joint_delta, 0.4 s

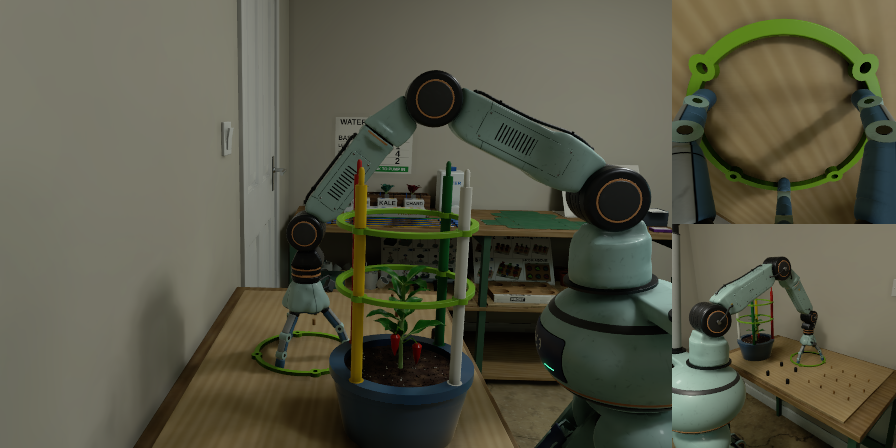R joints 2 49 87 1 36 -123, 541 -24 782, 0 0 -100, -50 87 0, 142, tips 0 -87 144, 75 43 144, -75 43 143. Torso joints 272. Base. Camera 458 1079 1257, 2 -98 -19, -100 -3 2

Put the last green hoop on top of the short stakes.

R500491504500505500500t500496497i504502498m496503498 B500500500
